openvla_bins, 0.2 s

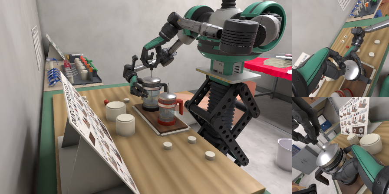R 19 -28 1033, 83 48 -27, -45 32 -83, 79, tips 15 0 125, 24 95 127, 6 91 126, -10 43 56, -22 41 51. L 27 -150 986, -1 93 36, 99 7 -15, 18, tips 15 -29 124, 24 -63 126, 6 -63 125, -10 -40 65, -21 -39 59. Base. Camera 466, 1 -93 -36

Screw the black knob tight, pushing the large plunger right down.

128 128 128 128 128 128 170 128 128 128 128 128 128 128 128 128 128 128 128 128 128 128 129 128 128 126 203 156 9 127 130 129 128 128 128 128 128 128 128 128 127 129 128 128 128 128 128
